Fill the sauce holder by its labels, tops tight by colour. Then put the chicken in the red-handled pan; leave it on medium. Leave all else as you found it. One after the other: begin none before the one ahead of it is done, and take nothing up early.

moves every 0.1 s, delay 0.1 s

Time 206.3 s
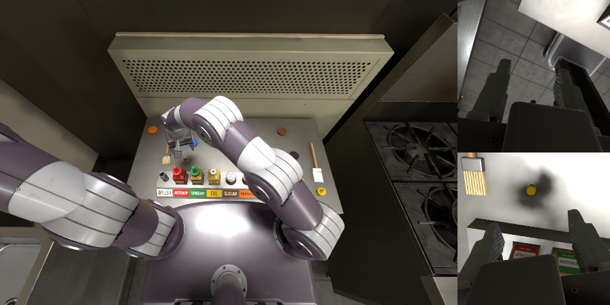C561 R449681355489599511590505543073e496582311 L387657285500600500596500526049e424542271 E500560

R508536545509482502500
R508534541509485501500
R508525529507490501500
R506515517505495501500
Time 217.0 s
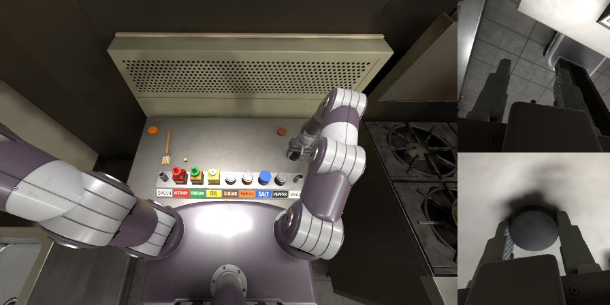C561 R585708358500600500600500491049e575587329 L387657285500600500596500526049e423542272 E500560

R497484494
R488474481500501500500
R479467469500502500500
R475463463500502501500
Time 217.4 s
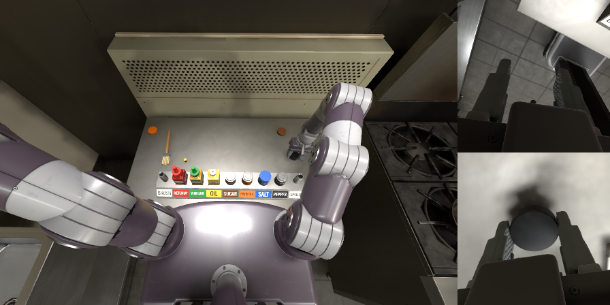C561 R580697351501600501599499489049e572575324 L387657285500600499596500526049e422542271 E500560

R474461461499503501500
R474461460499503501500
R473464459499503501500
R472470458499503501500
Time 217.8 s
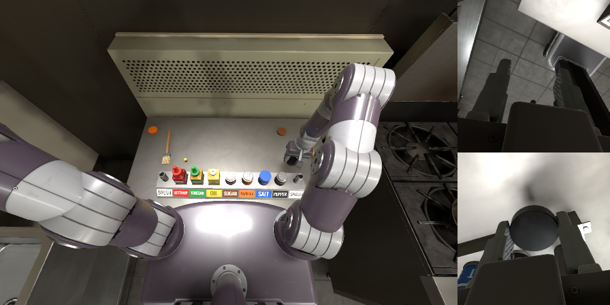C561 R571682336501600502599500486049e564557312 L387657285500600499596500526049e423542272 E500560

R473479459499502500500
R479492468499502500500
R487503480
R495505491499500501500
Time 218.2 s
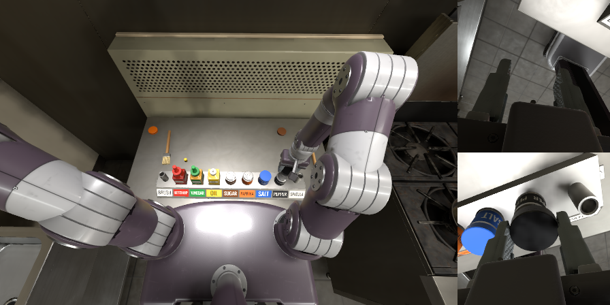C561 R560676321501600501598499482049e558551306 L387657285500600500597500526049e423542272 E500560

hold
hold
hold
R500504499
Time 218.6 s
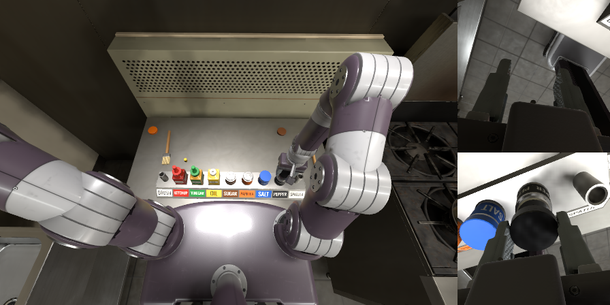C561 R560677320500600501598500482049e558551306 L387657285500600500596500526049e423542272 E500560

R500508499
R500509500
R501509501
R501509500e500509502 Le499500500
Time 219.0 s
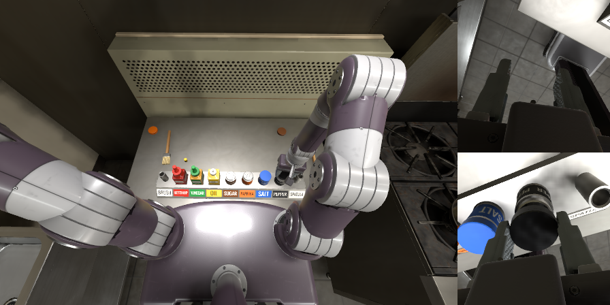C561 R560680320500600501598500482049e558554310 L387657285500600500596500526049e423542272 E500560

R501509499e500510499 Le498500500
R500509499
R500510499
R500511499
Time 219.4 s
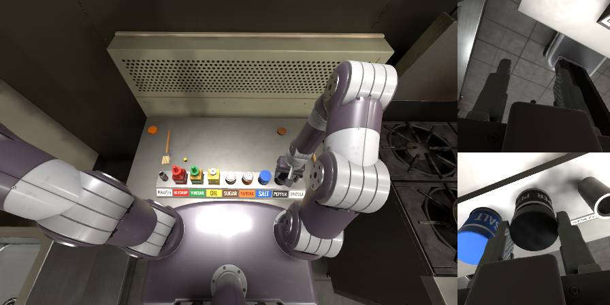C561 R560683321500600501598500482049e559558311 L387656285500600500596500526049e423541272 E500560

R500510499
R500510499
hold
R500506499
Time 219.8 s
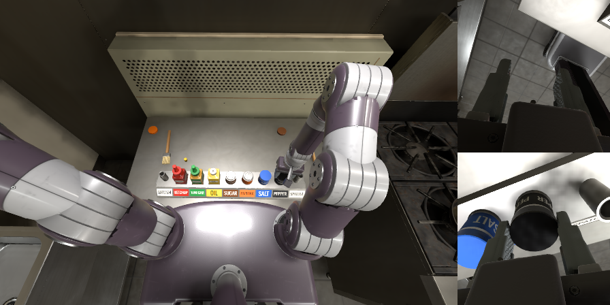C561 R560685321500600501598500483049e559558312 L387657286500600500596500526049e423541273 E500560

R500502499e500505505 Le504502498
R500498499
R501494499
R501494498
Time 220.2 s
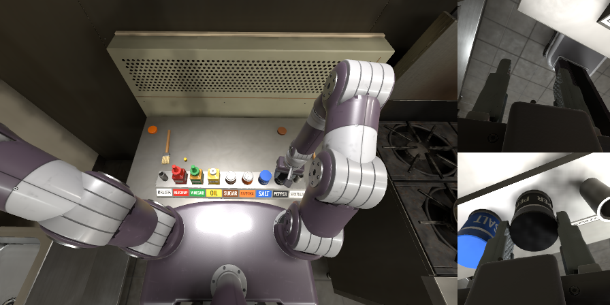C561 R560683320500600501598500483049e559556310 L387656285500600499596500526049e423541271 E500560

R500496498
hold
hold
hold
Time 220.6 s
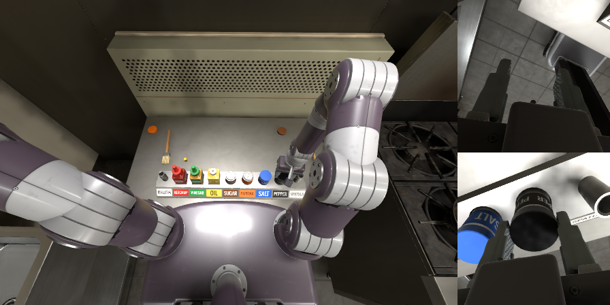C561 R560682320500600501598500482049e559556310 L387656285500600500596500526049e423541272 E500560

hold
R501499500
hold
hold
R501502500e499504495 Le499500500
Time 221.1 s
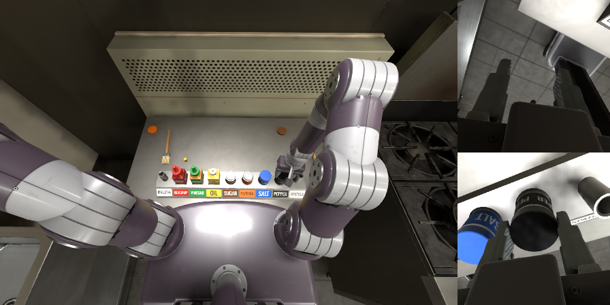C561 R560682320500600501598500482049e559556310 L387656285500600500596500526049e423541271 E500560

R501505500500500500513e499506495 Le498500500
R501504499e499503499
Re499502499 Le499500500
hold
